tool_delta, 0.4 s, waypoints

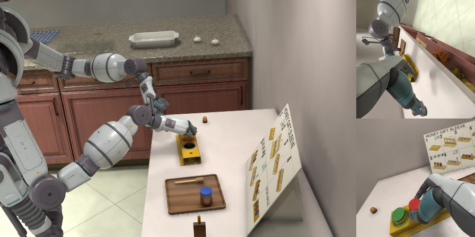R -22 884 1603, 32 71 62, 89 0 -46, 21, tips 22 29 153, 23 85 155, 9 56 79. L -118 875 1808, 67 74 5, 2 -8 100, 74, tips 21 6 153, 22 -122 154, 9 -54 93. Camera 1815, -3 45 89, 100 7 0

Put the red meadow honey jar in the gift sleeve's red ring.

R493500507500500500485t503523494i503477493m500500500 L500500500500500500499t500499500m500500500
